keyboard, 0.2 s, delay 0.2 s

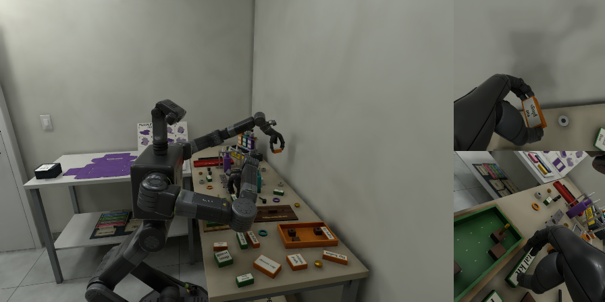R 40 620 1148, 0 100 0, -49 0 87, 38, tips 15 20 124, 24 74 125, 7 73 125, -10 40 66, -21 39 59. L 310 479 1459, 10 98 -17, -85 0 -52, 53, tips 14 -12 124, 25 -80 125, 6 -80 126, -10 -43 56, -22 -42 51. Base. Camera 719, 0 32 95, 100 0 0

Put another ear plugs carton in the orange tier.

L> x15 thumb 1 0 0 B -15 -35 -6.1
